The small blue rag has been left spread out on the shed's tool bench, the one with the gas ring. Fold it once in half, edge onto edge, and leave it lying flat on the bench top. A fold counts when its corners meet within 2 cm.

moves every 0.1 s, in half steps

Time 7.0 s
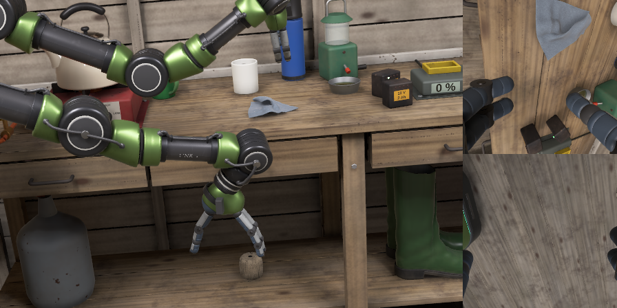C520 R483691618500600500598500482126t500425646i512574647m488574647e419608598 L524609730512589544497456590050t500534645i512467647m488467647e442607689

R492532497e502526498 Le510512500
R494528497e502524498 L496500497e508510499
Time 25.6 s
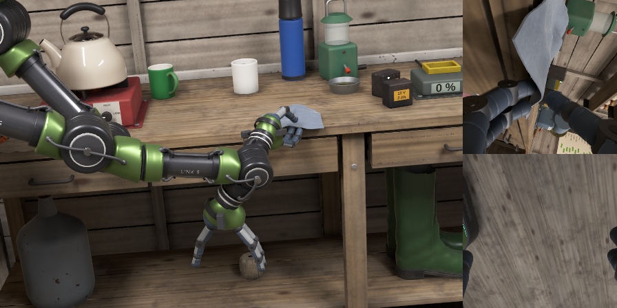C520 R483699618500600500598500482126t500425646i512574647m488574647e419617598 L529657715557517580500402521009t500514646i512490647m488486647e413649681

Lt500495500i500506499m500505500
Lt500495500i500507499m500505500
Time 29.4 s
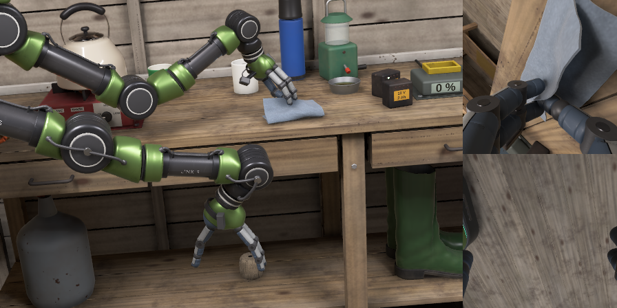C520 R483699618500600500598500482126t500425646i512574647m488574647e419617598 L529649747561573469467559573000t500506646i512496648m488498646e427630718

L494540521470500497500
L496522510
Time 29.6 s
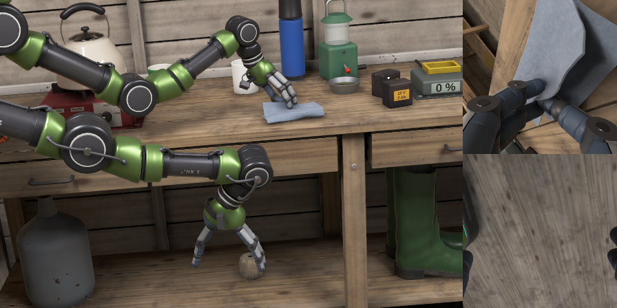C520 R483699618500600500598500482126t500425646i512574647m488574647e419617598 L529652749561570463467565568000t500506646i512496648m488498646e426629722

hold
L498502500498500500500
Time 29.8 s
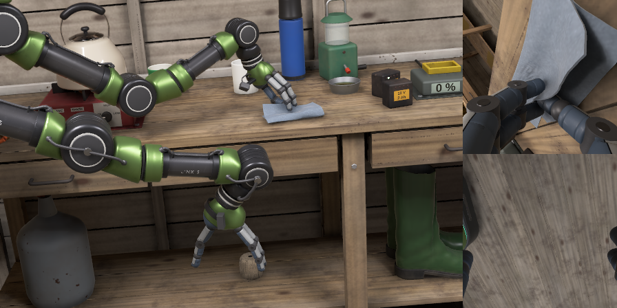C520 R483699618500600500598500482126t500425646i512574647m488574647e419617598 L529653749562569462467566567000t500506646i512496648m488498646e426629723

hold
hold
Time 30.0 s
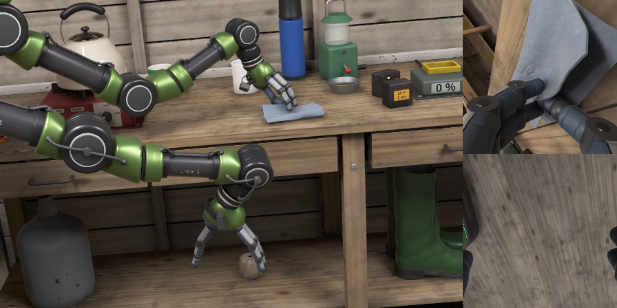C520 R483699618500600500598500482126t500425646i512574647m488574647e419617598 L529653749561569461467567567000t500506646i512496648m488498646e426629723

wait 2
L498494498
L498492498t500493496i500506496m500501498
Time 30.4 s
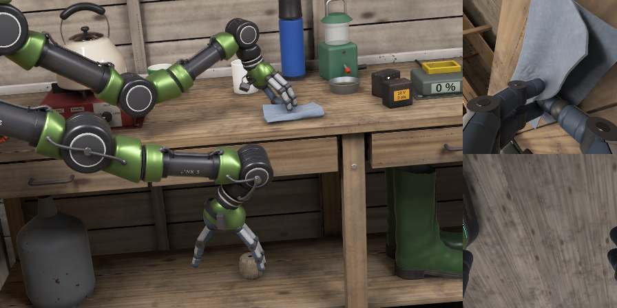C520 R483699618500600500598500482126t500425646i512574647m488574647e419617598 L529653749561569461467567567000t500506646i512496648m488498646e426629723

L498490498t500507498i500492498m500489500
L498488500502500500500t500517499i500482499m500480500
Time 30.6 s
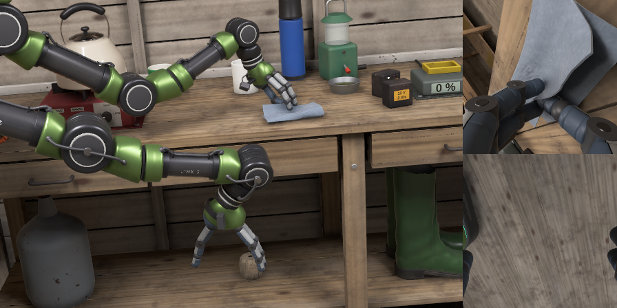C520 R483699618500600500598500482126t500425646i512574647m488574647e419617598 L529652749561569461467567567000t500507645i512495647m488495646e426629723

L497488504504500499500t500520500i500480499m500480500
L497488506508502499500t500514501m500486501
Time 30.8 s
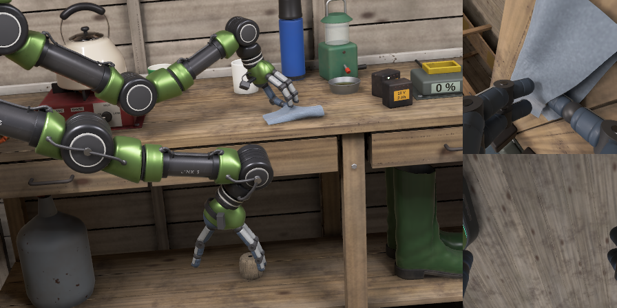C520 R483699618500600500598500482126t500425646i512574647m488574647e419617598 L529652749561569462467566568020t500520645i512483646m488482646e426629723

L495490507510502500500t500506500i500493500
L494488509514504498500t500501500
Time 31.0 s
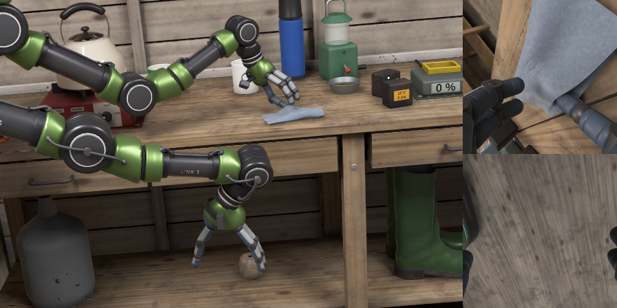C520 R483699618500600500598500482126t500425646i512574647m488574647e419617598 L529651750561570463468564570031t500525645i512476646m488476647e426629723

L493484515525504498500
L493478519537508498500
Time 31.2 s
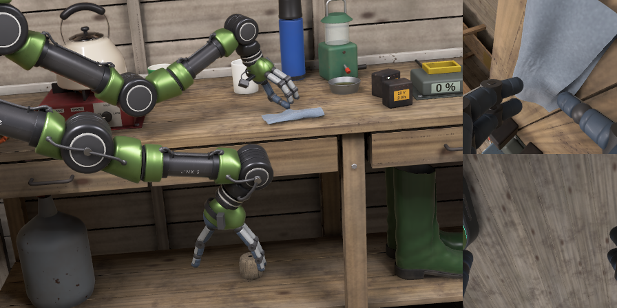C520 R483699618500600500598500482126t500425646i512574647m488574647e419617598 L528650751561572466469561573032t500525645i512476646m488476647e426629722

L494462511551510498500
L494448499559512500500
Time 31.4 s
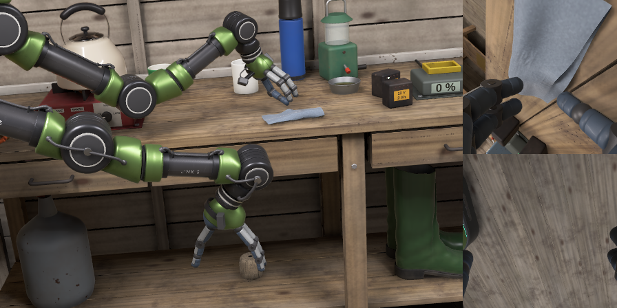C520 R483699618500600500598500482126t500425646i512574647m488574647e419617598 L528648753561575474471551581032t500525645i512476646m488476647e426630720

L496442489559512500500
L496444487555512501500
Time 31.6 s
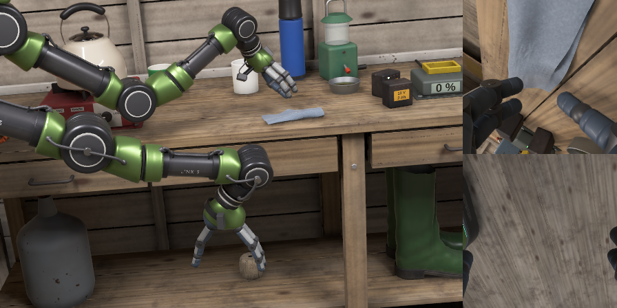C520 R483699618500600500598500482126t500425646i512574647m488574647e419617598 L528645753560578482474540588032t500525645i512476646m488476647e426632717

L496456489540510501500
L497470491528506503500
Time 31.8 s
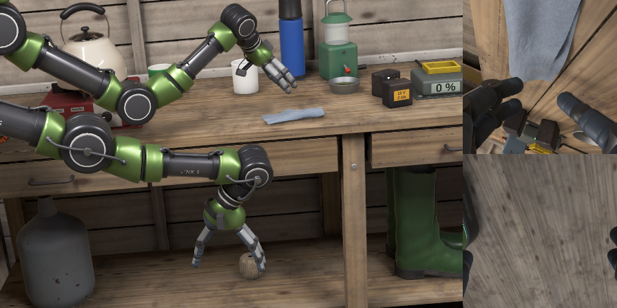C520 R483699618500600500598500482126t500425646i512574647m488574647e419617598 L528640752559580494477524594032t500525645i512476646m488476647e427632714

L497482495516504501500
hold
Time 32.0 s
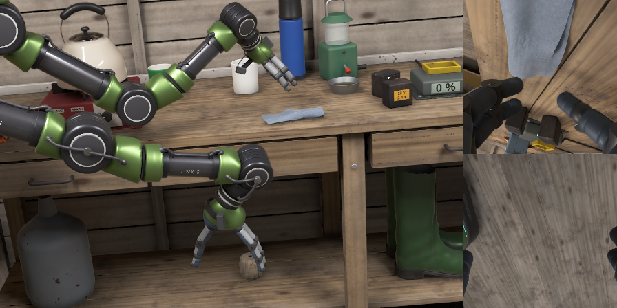C520 R483699618500600500598500482126t500425646i512574647m488574647e419617598 L528638752559581498479518596032t500525645i512476646m488476647e427633713

hold
hold
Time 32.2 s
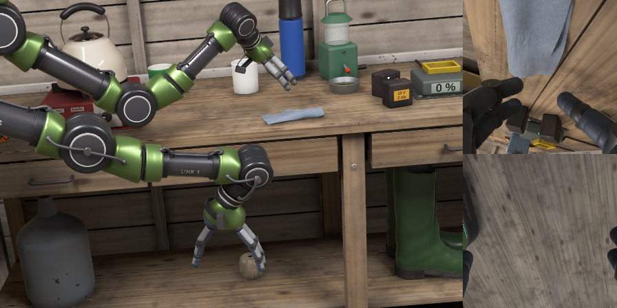C520 R483699618500600500598500482126t500425646i512574647m488574647e419617598 L527638752559581499479517596032t500525645i512476646m488476647e427633712

L498494489502500500500t500504500i500496500m500496500
L498490477506502499500t500513500i500487500m500487500
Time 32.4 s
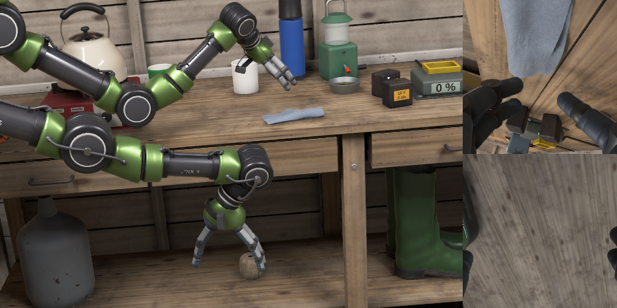C520 R483699618500600500598500482126t500425646i512574647m488574647e419617598 L527638751559581499479517596033t500526645i512475646m488475647e427633712

L495484455514504500500t500521500i500479500m500480500
L495478434520508499500t500525500i500474500m500475500
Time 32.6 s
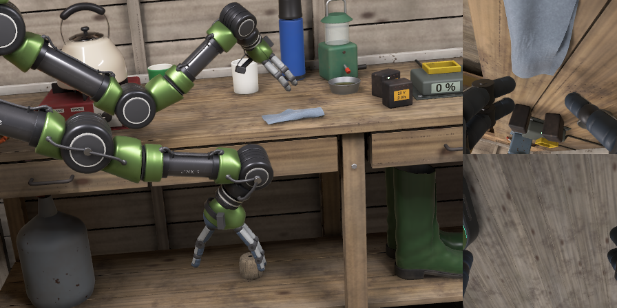C520 R483699618500600500598500482126t500425646i512574647m488574647e419617598 L527637749559581500480514597054t500537646i512465647m488465647e427634710

L492470412528510501500t500527500i500473500m500473500
L493466395532512501500t500527500i500473500m500474500
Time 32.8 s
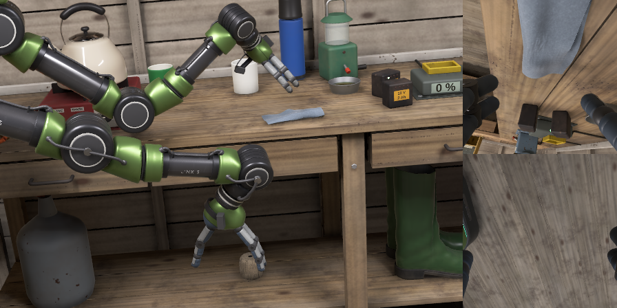C520 R483699618500600500598500482126t500425646i512574647m488574647e419617598 L527635743559581505483507598087t500553646i512448647m488449648e426635706

L492462387536514502500t500522499i500478499m500477499
L491462383538514502500t500513499i500487499m500486499
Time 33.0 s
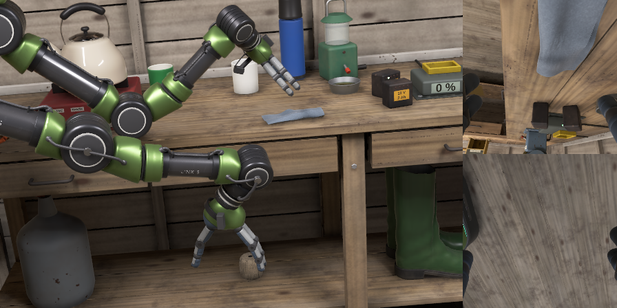C520 R483699618500600500598500482126t500425646i512574647m488574647e419617598 L527632734559580510486497599120t500570646i512432647m488432647e426637700

L491462383538514502500
L491462385536514504500
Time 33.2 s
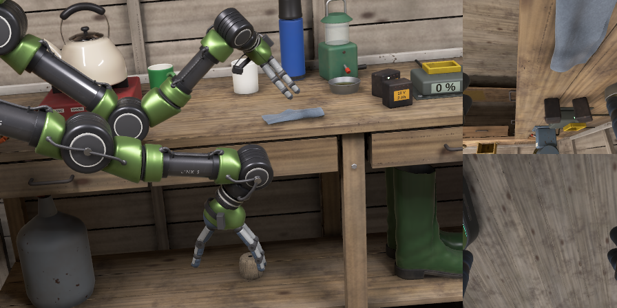C520 R483699618500600500598500482126t500425646i512574647m488574647e419617598 L526629725559579517490486599126t500575645i512427646m488426647e425638694

L493464393534512504500
L493468406530510505500
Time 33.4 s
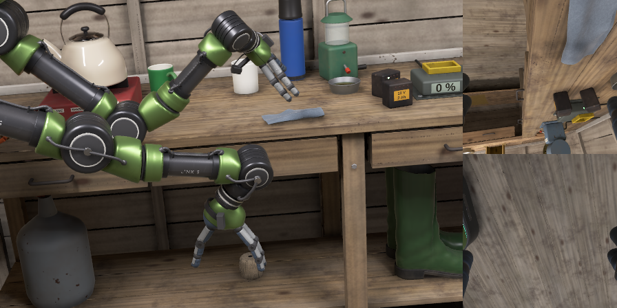C520 R483699618500600500598500482126t500425646i512574647m488574647e419617598 L526626716559578522494477597126t500575645i512426646m488426647e425639688

L494476428524508504500
L494482448516506503500
